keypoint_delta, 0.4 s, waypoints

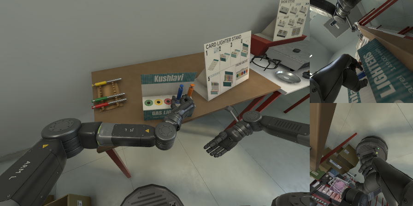R 257 512 198, -87 -8 -49, -10 99 2, 29, tips 15 25 125, 21 69 126, 4 69 125, -13 69 121, -27 72 109. L 121 383 373, -12 8 99, -99 1 -12, 18, tips 16 -24 124, 15 -69 125, 7 -45 65, -10 -40 58, -22 -41 52. Base. Camera 490, 2 75 66, 100 -3 0

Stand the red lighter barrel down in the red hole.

R500498499499499501499508502t500500500i500501500m500501501r500499500l500500500 L502498490504500501496500499t500501500i500499500m500502508r500500505l501501505 B500500500
